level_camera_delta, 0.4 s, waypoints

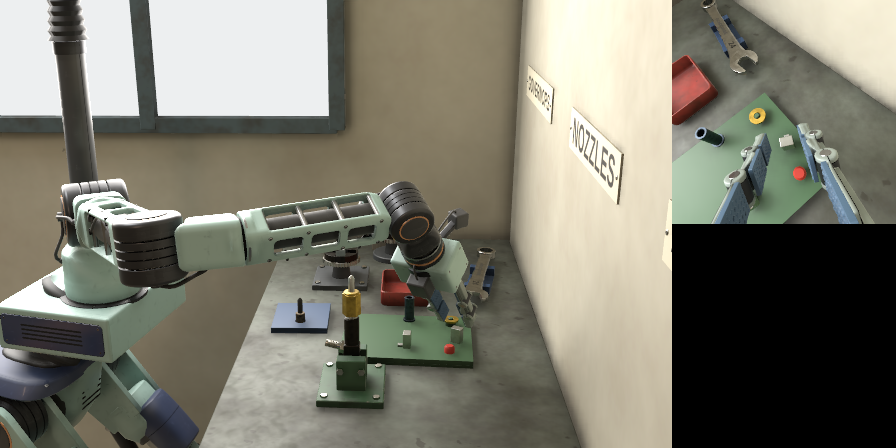R 188 567 1260, 34 78 52, 84 0 -55, 37. Base. Camera 640, 0 31 95, 100 1 0

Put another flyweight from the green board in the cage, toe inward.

R503519504500500500500 B500500500
